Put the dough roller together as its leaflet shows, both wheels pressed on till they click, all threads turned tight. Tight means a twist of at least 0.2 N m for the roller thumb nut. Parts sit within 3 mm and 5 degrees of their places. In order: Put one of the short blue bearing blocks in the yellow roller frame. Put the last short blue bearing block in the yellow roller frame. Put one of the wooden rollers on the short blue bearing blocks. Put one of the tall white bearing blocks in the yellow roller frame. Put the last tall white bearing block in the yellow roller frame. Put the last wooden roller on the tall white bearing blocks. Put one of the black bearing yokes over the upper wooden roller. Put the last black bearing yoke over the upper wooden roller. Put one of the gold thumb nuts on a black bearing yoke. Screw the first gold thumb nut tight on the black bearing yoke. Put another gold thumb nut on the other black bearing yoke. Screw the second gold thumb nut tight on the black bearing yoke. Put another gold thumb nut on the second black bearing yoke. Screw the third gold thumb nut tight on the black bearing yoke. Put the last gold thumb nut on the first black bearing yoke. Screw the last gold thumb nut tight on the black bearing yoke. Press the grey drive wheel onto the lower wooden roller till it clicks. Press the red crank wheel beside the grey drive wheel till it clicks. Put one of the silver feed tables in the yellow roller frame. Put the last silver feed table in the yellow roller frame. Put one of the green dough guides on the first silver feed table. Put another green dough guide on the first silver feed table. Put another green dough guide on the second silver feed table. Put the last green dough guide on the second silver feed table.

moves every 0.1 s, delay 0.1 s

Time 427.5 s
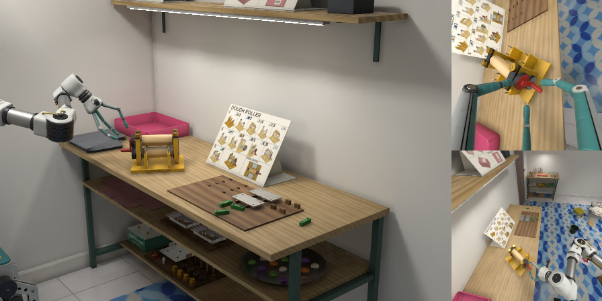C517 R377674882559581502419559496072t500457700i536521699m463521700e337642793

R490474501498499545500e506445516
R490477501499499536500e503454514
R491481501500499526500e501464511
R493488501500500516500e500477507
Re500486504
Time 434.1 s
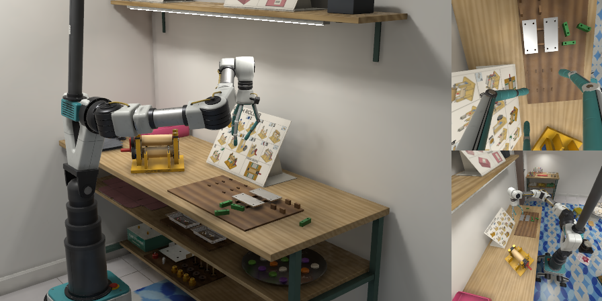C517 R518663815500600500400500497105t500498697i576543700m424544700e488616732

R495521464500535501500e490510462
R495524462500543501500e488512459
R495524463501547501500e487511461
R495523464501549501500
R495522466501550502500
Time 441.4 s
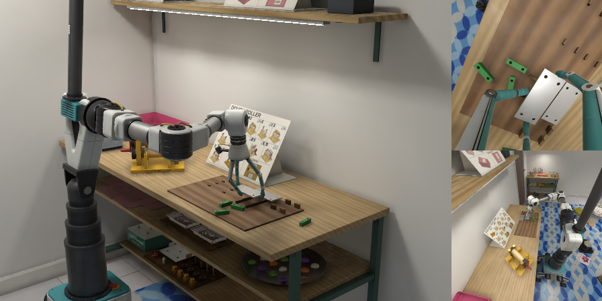C517 R512702761506600504579493561096t500499697i570539700m428540700e458627681

R487476515500497500500
R476474529500494500500
R463475545500491500500
R453476557500488500500
R447478564500486500500e531496532
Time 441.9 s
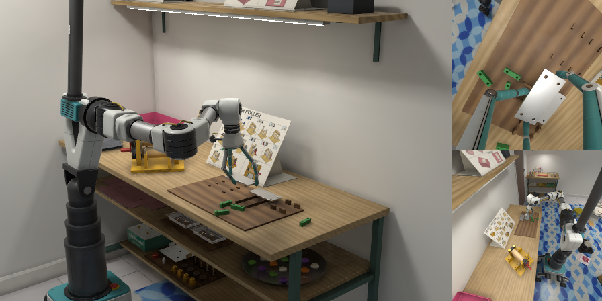C517 R505693771505600505574493566096t500499697i570539700m428540700e461627683

R445479567500484500500e534492540
R444479567500483499500
R444478567500482499500
R443479566501481500500
R442479566501480500500
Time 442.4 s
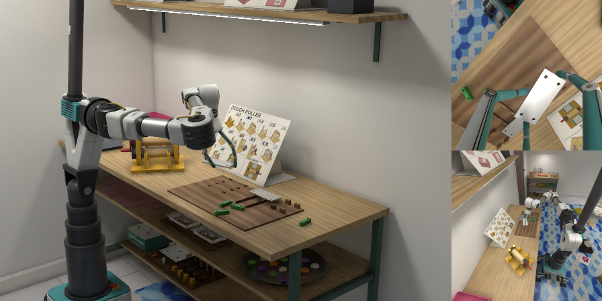C517 R484685797505600506558492581096t500499697i570539700m428540700e475624700

R441479565501479500500e529484567
R440479564501479500500e525482572
R439479564501479500500e521481575
R438479563501479501500e515481580
R437479562501480501500e509480582
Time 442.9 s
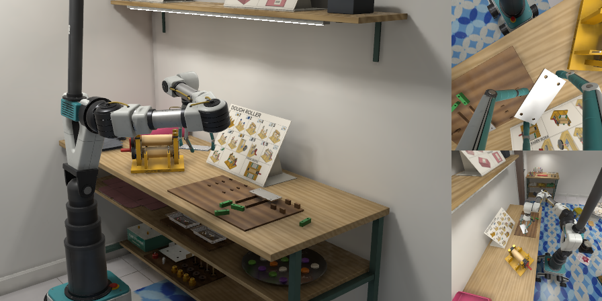C517 R461677823504600508533492594096t500499697i570539700m428540700e487618729

R437479561501480501500
R436479560501481500500
R435480559501482500500
R436485558501484500500
R440493554501485500500
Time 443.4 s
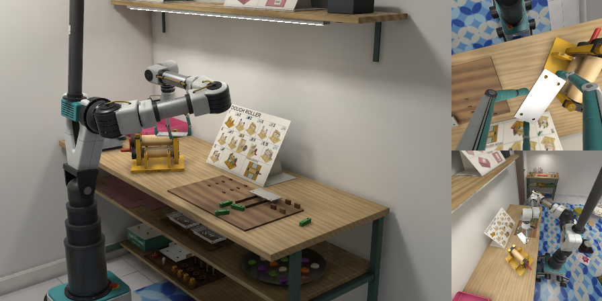C517 R437669847502600508507492599096t500499697i570539700m428540700e488609764

R452509543501488500500e485502557
R467524530501490501500e491511536
R481538516501493501500
R491545507501494501500
R496542502501496500500
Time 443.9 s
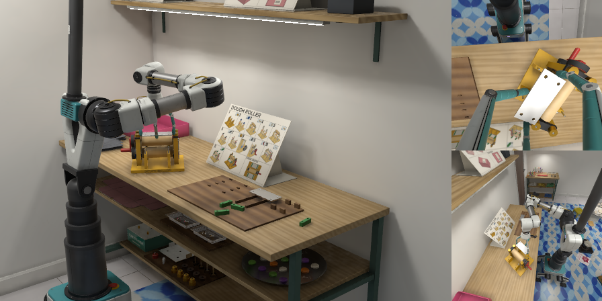C517 R422675861500600509493491599096t500499697i570539700m428540700e483610786

R497535500
R498523500
hold
R498505500501500500500
hold
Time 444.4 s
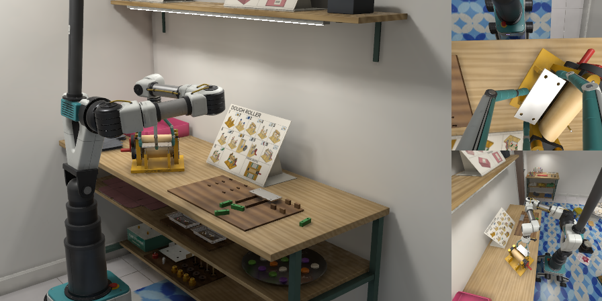C517 R421687861499600509490491599096t500499697i570539700m428540700e484618788

hold
R499500500
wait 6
R498501500
R498503500
hold
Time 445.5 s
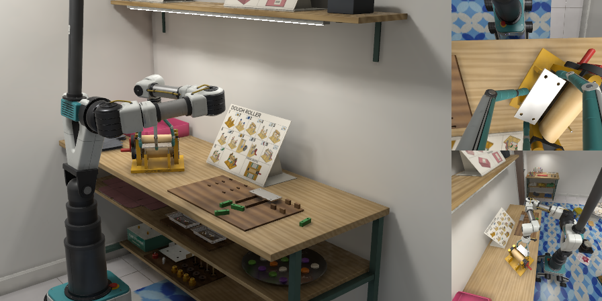C517 R421687861499600510490490599096t500499697i570539700m428540700e484618787

R498503501
R498502501
R498503500
R499503500
R499503500
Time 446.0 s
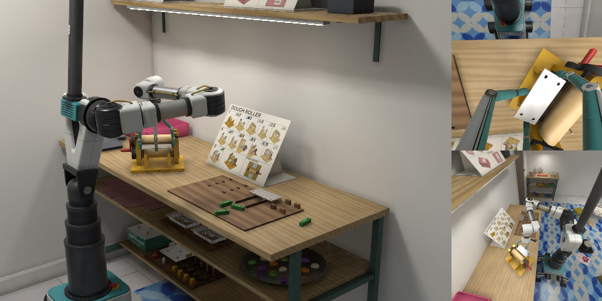C517 R421689861499600510490490599096t500499697i570539700m428540700e484619788

R499502500
hold
hold
hold
R498506500
R498512500
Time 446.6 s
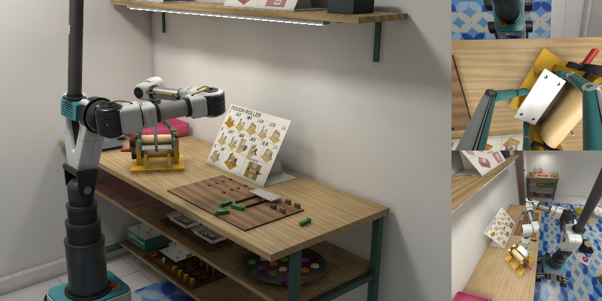C517 R421690861499600510490490599096t500499697i570539700m428540700e484620787

R498515500
R499513500
R499509500
hold
hold
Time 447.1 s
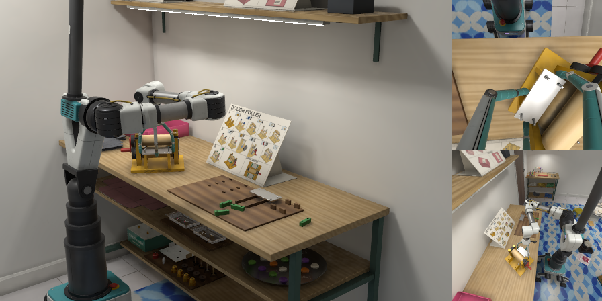C517 R421694861499600510490490599096t500499697i570539700m428540700e484623788

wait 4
R498501500
hold
hold
hold
Rt500500501i504502500m496502500
Rt500499501m497502501
Ri503502501
Ri504503500m498501500
hold
Rt500501499m499501499
hold
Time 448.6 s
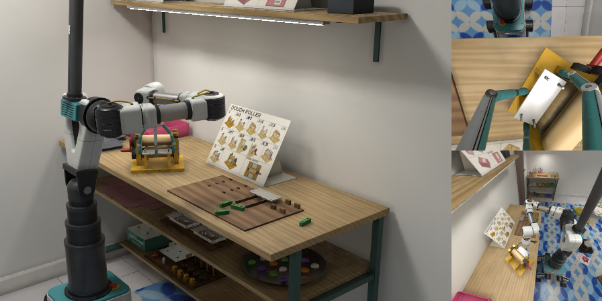C517 R421695861499600510490490599105t500499698i576543700m424543700e484623788

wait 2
R499500499
R499498498
R499492498
R499485499
R499481499
R501479499500501500500
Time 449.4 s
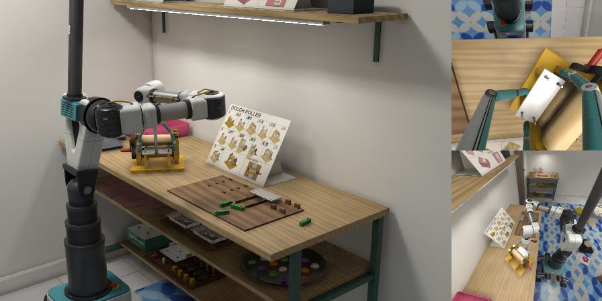C517 R421692861499600510490490599105t500499697i576544700m424543700e484622787

R507477493500503500500
R517476486500505500500
R532483473500508500500
R546493462499510500500e515498439
R557503453499513500500e515504424
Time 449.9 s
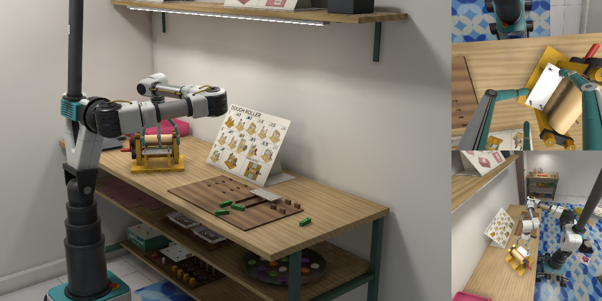C517 R428684856500599510496490599105t500499697i576544700m424543700e486618781

R562508448499515500500e512508415
R564510446499518500500e506511414
R565510445499519499500e500510414
R565510445499520499500
R565511445499521499500
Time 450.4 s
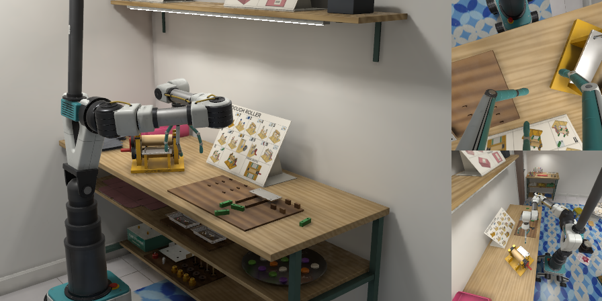C517 R453687835501600509518490598105t500499697i576544700m424543700e490620749

R565511445499522500500
R566511445499522500500
R566510445499522500500
R566510445499522500500
R566511445498522499500e477505449
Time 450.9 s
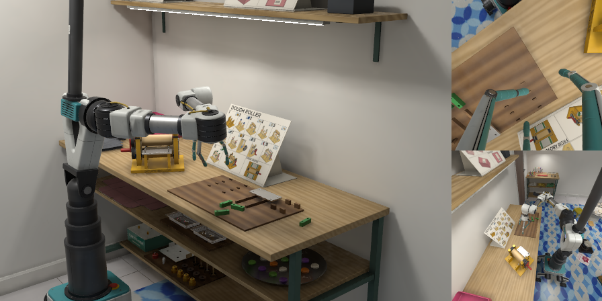C517 R480692814503600508546491589105t500499697i576544700m424543700e485625719

R567511445499521499500e477503456
R566510445499520499500
R566510445499519500500
R566510445499517500500
R565510446499515499500
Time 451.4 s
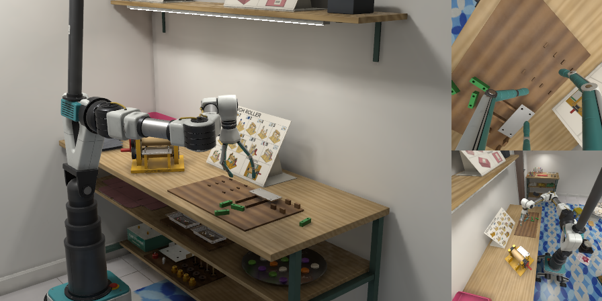C517 R506696792504600506568493573105t500499697i576544700m424543700e476627701

R559509451499513499500
R550509458499510499500
R535512470
R520515482500503499500
R509513491
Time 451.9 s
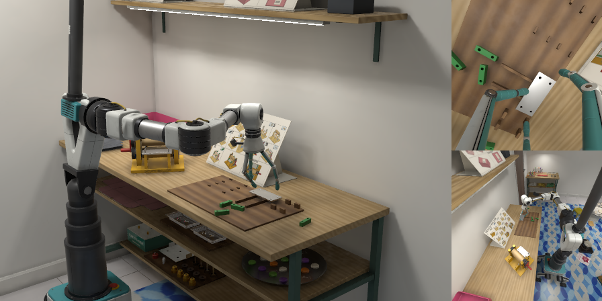C517 R527701775505600504578494562105t500499697i576544700m424543700e472628696

R503508497500501499500
hold
R499501500
hold
hold
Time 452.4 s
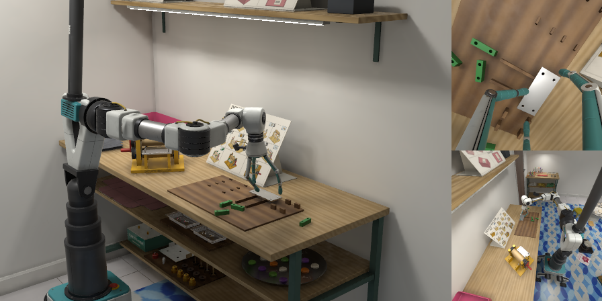C517 R529704774505600504579493561105t500499697i576544700m424543700e472629695

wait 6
R499498500
hold
hold
R498505500
R498511500
R498518500
R498520500
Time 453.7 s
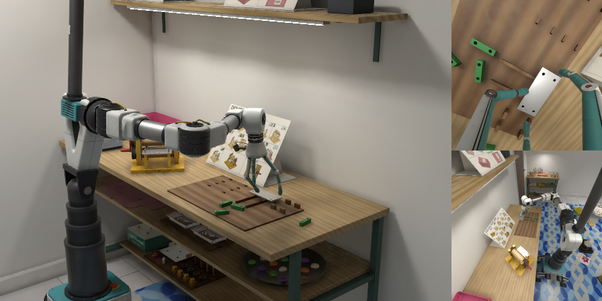C517 R529705773506600504579493561105t500499697i576544700m424543700e472629695

R499517501
R500510502
R501505502
hold
hold
